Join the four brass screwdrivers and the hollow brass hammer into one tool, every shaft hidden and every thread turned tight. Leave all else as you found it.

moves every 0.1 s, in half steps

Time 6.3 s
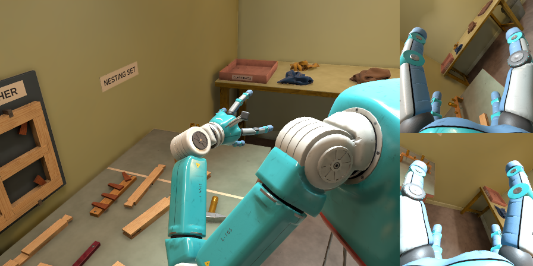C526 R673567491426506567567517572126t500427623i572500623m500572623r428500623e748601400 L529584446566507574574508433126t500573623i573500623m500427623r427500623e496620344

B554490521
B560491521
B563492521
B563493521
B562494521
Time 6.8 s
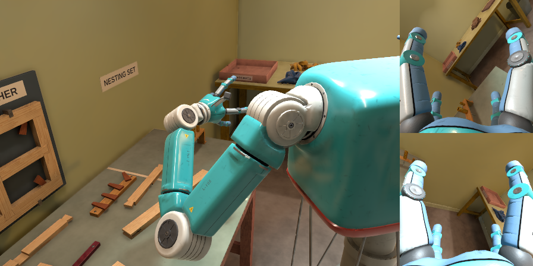C526 R667567524426506567567518572126t500427623i572500623m500572623r428500623e741601432 L522584480567507574574508433126t500573623i573500623m500427623r427500623e489620376

B559495521
B552496521
B544496521
L501496494 B535497521
R501496494 B524497522
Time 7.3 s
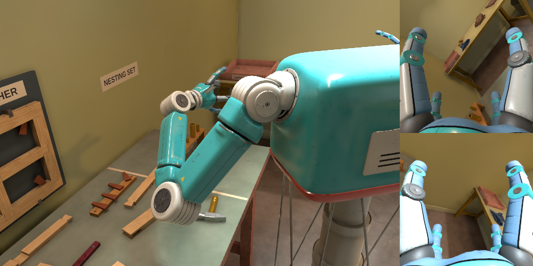C526 R662567548426506567567518572126t500427623i572500623m500572623r428500623e736601457 L517584504567507574574508433126t500573623i573500623m500427623r427500623e483620402

B512497522
B504498521
B501499518
B501499522
B502500531
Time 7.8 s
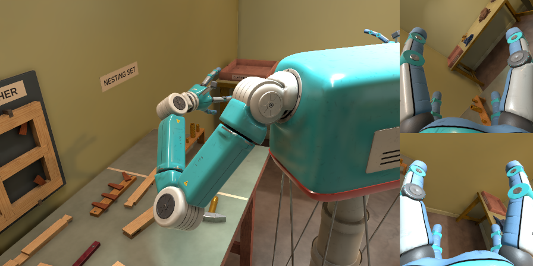C526 R654567553422506562562517577126t500427623i572500623m500572623r428500623e734601470 L512583499561507579578508438126t500573623i573500623m500427623r427500623e485620398

B503500542
B504500551
R498498500 L499498498 B505501558
R498498501 B506502566
B507503573
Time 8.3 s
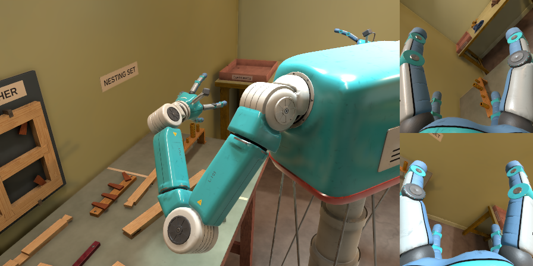C526 R628567564411506545546517587126t500427623i572500623m500572623r428500623e725601495 L500584483545507589589508455126t500573623i573500623m500427623r427500623e493620380

B507504578
R500498500 B508505580
L501498498 B509507582
B509508581
B508508579
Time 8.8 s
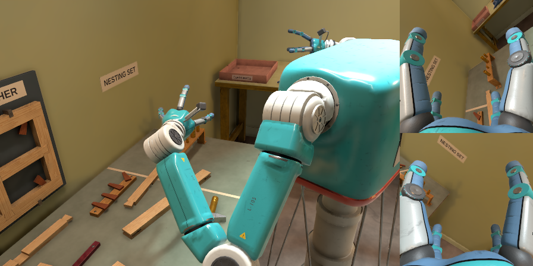C526 R586567571402506516517518597126t500427623i572500623m500572623r428500623e699601534 L489584455516507599598508484126t500573623i573500623m500427623r427500623e512620355

B508510573
B508512568
B507513563
L498498501 B505514556
B503515550
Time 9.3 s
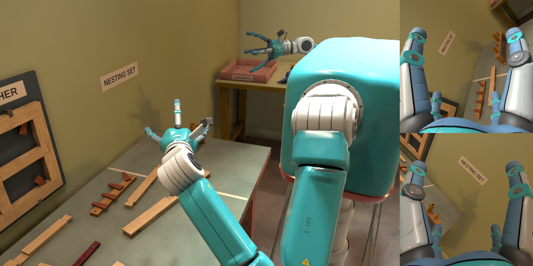C526 R547567567401506489490518598126t500427623i572500623m500572623r428500623e665601563 L485584429489507599599508511126t500573623i573500623m500427623r427500623e536620338

B502517543
B501518541
B500519536
R503498501 B499520527
B499521521
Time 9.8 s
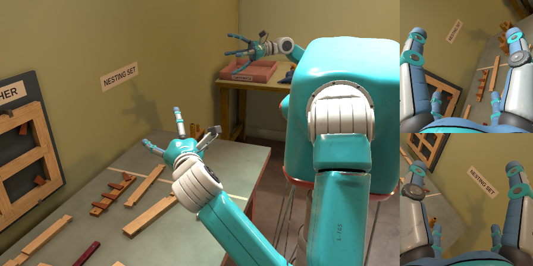C526 R531567562403506478479518596126t500427623i572500623m500572623r428500623e646601573 L485584418477507597597508522126t500573623i573500623m500427623r427500623e549620333

B498521515
hold
L503496501
hold
R502498499
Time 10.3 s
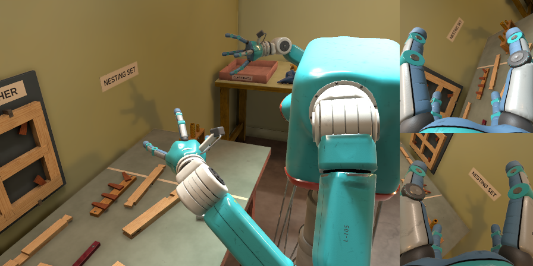C526 R529567561403506475477518596126t500427623i572500623m500572623r428500623e643601574 L486584415475507597597508525126t500573623i573500623m500427623r427500623e552620332

hold
hold
L500498500
hold
hold
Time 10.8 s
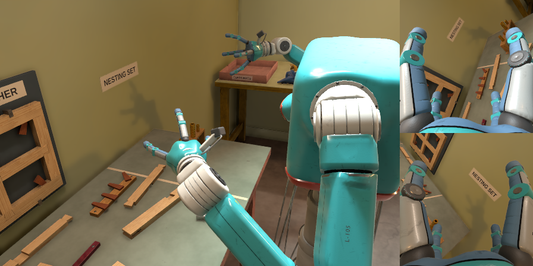C526 R529567560403506475476518596126t500427623i572500623m500572623r428500623e643601574 L487584415475507596597508525126t500573623i573500623m500427623r427500623e552620332

Rt500501500i499500500m500499500r501500500 Lt500499500i499500500m500501500r501500500 B500500500
R499502498505500497500t500509500i491500500m500491500r509500500 L503502501499500498500t500491500i491500500m500509500r509500500
R495506498511498495500t500512500i488500500m500488500r512500500 L503508505496502497500t500488500i488500500m500512500r512500500
R488514497522496490500t500511500i489500500m500489500r511500500 L505514511495502494500t500489500i489500500m500511500r511500500
R480522496531494485500t500508499i490500499m500490499r510500499 L508522516493502490500t500492500i489500500m500511500r511500500
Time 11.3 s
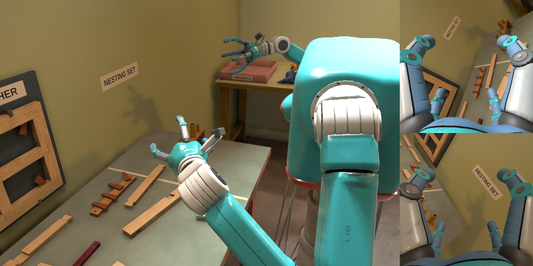C526 R527570560404515474475507597106t500440623i560500624m500560624r440500624e642598576 L488586417476510596597505524107t500560623i560500623m500440623r440500623e552619331

R474530497542492480500t500506500i489500500m500489500r510500500 L512532521490504487500t500494500i489500500m500511500r511500500
R469534495549488477500t500505500i489500500m500489500r511500500 L514540524486506485500t500495500i489500500m500511500r511500500
R468538493552484475500t500505500i488500500m500488500r512500500 L514546529483506479500t500495500i489500500m500511500r511500500
R466540494552482475500t500507500i489500500m500489500r511500500 L515554533482504475500t500494500i489500500m500511500r511500500
R466540494552478473500t500508500i489500500m500489500r511500500 L518560533480504476500t500492500i489500500m500511500r511500500
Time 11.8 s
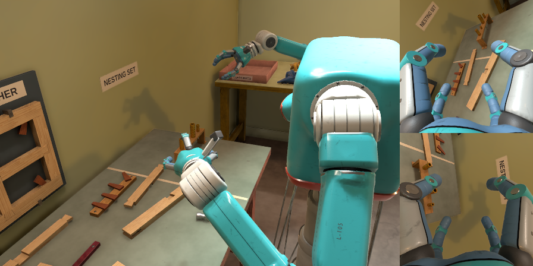C526 R518581558415547477460470587080t500450623i543500623m500543623r456500623e632581587 L492600425484528595598490520081t500551624i544500624m500456624r456500624e549617330

R466540494551476471500t500508500i488500500m500488500r512500500 L519560535478506477500t500491500i489500500m500511500r511500500
R466540494549472472500t500508500i488500500m500488500r512500500 L519560535477504475500t500491500i495500500m500505500r505500500
R466540494544468472500t500509500i487500500m500487500r513500500 L520560533476502474500t500491500i495500500m500505500r505500500
R465540492542466471500t500512500i494500500m500494500r506500500 L522560532476502474500t500497500i494500499m500506499r506500499
R464540490541464469500t500512500i494500500m500494500r506500500 L521560530475502476500t500486496i477500492m500523492r523500492
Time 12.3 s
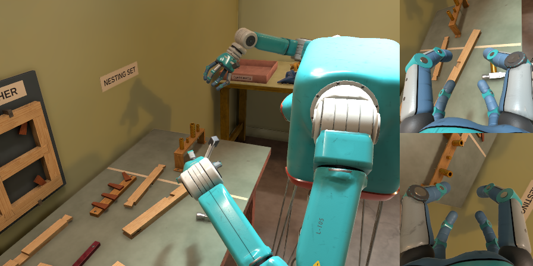C526 R509593557438576483429454552051t500464623i529500624m500529624r471500624e610573591 L497618434496551586594472521059t500539624i533500623m500467623r467500623e540617333

R464542490538460469500t500512500 L521562530473502475500t500497499i498500499m500502499r502500499
R465540492535458470500t500508497i485500495m500485495r515500495 L522562532473500475500t500498500i505500501m500495501r495500501
R465540492532458469500t500503500i498500500m500498500r502500500 L521562530474498477500i511500503m500489503r489500503e474516539
R465540492529456468500t500508498i490500496m500490496r511500496 L521560525476498478500t500500501e480518541
R463542493527454467500t500516494i481500490m500481490r519500490 L517558521478500482500e484516536
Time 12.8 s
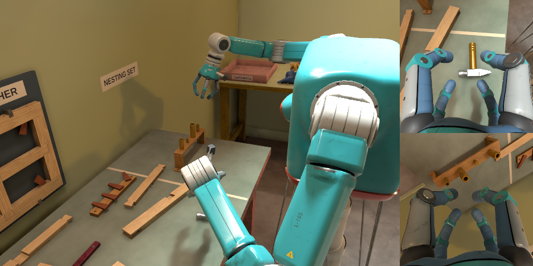C526 R500606555470595491405470504027t500477622i518500621m500518621r482500621e585572586 L503636441509570571586458530055t500535623i534500623m500466623r466500623e533620342

R465542492522454467500t500500501i505500501m500505501r495500501 L516556519482500484500
R468542493518458469500i511500504m500511504 L514550515486498489500
R472546493513462472500 L509546509488498493500
R480548494509470478500 L507538506493500494500
R487548495507480486500 L504530503496500497500
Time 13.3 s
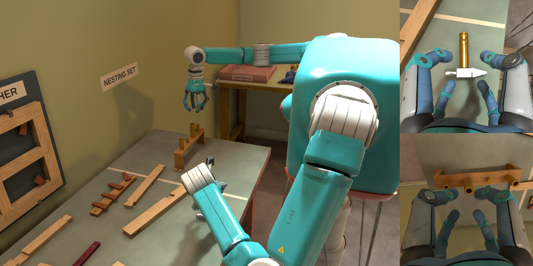C526 R492620553498600499405497468035t500475623i524500623m500524623r476500623e565573574 L505650444515576563581454536055t500535623i534500623m500466623r466500623e531623348

R495544498506488493500 L503524501
R497536499 L504518498
R500526500500500500500 L504510498
R502516499 L502506499
R502506499500500500500
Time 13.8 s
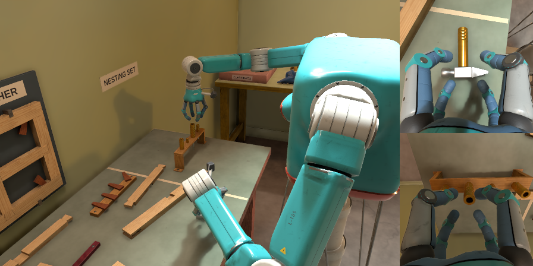C526 R492628553500600500406500465036t500475623i525500623m500525623r475500623e562577571 L505654444515576563581455536055t500535623i534500623m500466623r466500623e533624348

hold
L500496500
hold
hold
hold
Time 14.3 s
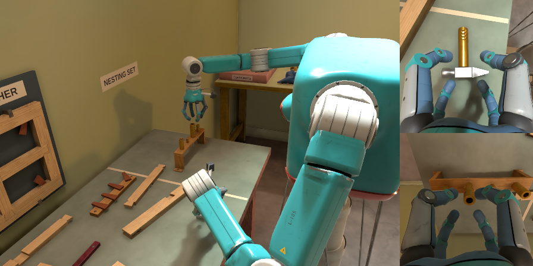C526 R492628553500600500406500465036t500475623i525500623m500525623r475500623e562577571 L505654444515576563581455536055t500535623i534500623m500466623r466500623e533624348

R502494499 L502496499
R504494498 L503494501
hold
R503496501
hold
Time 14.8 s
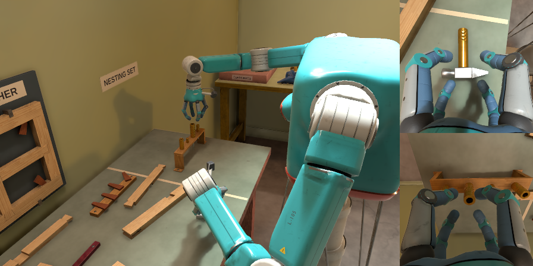C526 R492627553500600500406500465036t500475623i525500623m500525623r475500623e563576571 L505654444515576563581455536055t500535623i534500623m500466623r466500623e533624348

hold
R499500498 L500500500492500502500
R497504499 L500504500480500505500
R493508499 L500508504468500507500
R491512500 L501512506460500508500
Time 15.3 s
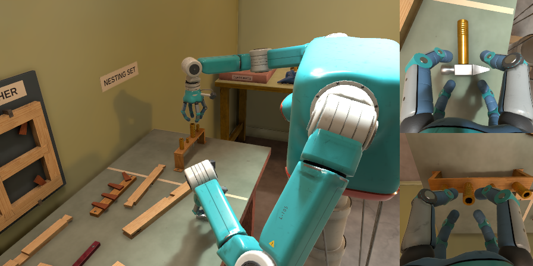C526 R491629553500600500406500465036t500475623i525500623m500525623r475500623e562577571 L505656445512587548583465543055t500535623i534500623m500466623r466500623e528623352

R491514500 L498512505454498511500e455498559
R491516500 L498512505452498512500e457498567
R494516501 L501512506454500511500e452488567
R496516500 L499514507456500510500e445474562
R500518500 L498516505466500507500e450470548
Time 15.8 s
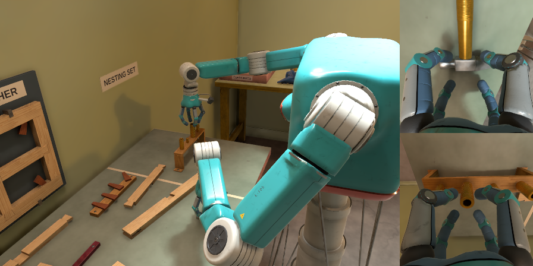C526 R488634553500600500406500465036t500475623i525500623m500525623r475500623e560579568 L504661446502600508585494553055t500535623i534500623m500466623r466500623e514620369

R502518499 L501520502477500507500e462474531
R502516499 L502524499488500503500e476480514
R501514497 L502524499e483484501
R501510497 L502518499e492492497
R502504499 L502512499
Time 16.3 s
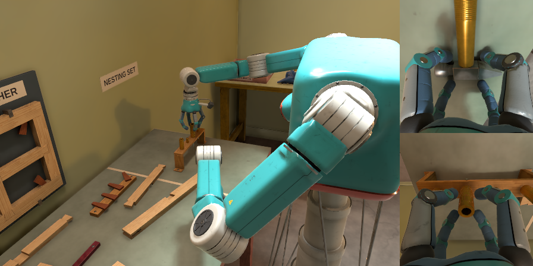C526 R488639553500600500406500465036t500475623i525500623m500525623r475500623e560581567 L504667445500600500585500553055t500535623i534500623m500466623r466500623e508615373

hold
L502500499
hold
hold
Rt500505499i496500500m500496500r503500500 Lt500496500i496500500m500504500r504500500
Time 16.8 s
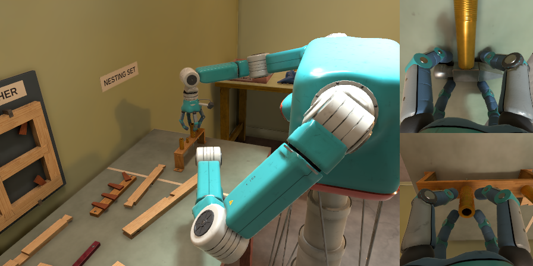C526 R488639553500600500406500465036t500475623i525500623m500525623r475500623e560581567 L504668445500600500585500553055t500535623i534500623m500466623r466500623e508615373

Rt500511499i489500500m500489500r511500500 Lt500488500i489500500m500511500r511500500
R502498499t500509497i489500496m500489496r511500496 Lt500488500i489500500m500511500r511500500
Rt500501500i498500500m500498500r502500500 Lt500489500i488500500m500512500r512500500
Rt500503501i499500501m500499501r503500501 Lt500495498i494500498m500506498r506500498
Rt500507497i489500495m500489495r510500496 Lt500486493i480500490m500520490r520500490
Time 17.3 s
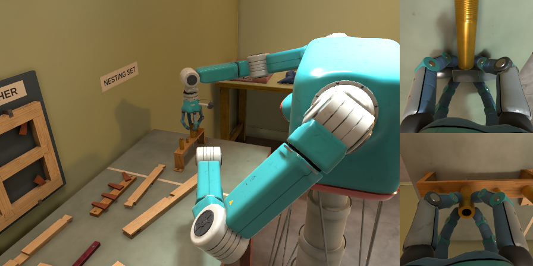C526 R488639553500600500406500465020t500484623i517500623m500517623r483500623e560581567 L504668445500600500585500553032t500523623i524500623m500477623r477500623e508615373

Rt500520488i471500481m500471481r528500482 Lt500475483i465500475m500534476r535500476
Rt500525482i464500471m500464471r535500472 Lt500469478i459500467m500538469r539500468
R502494499t500519488i472500481m500471480r528500481 Lt500470479i460500468m500537471r538500470
R502490499t500519487i471500480m500471479r528500480 L502494499
R502482499t500520487 L502492499
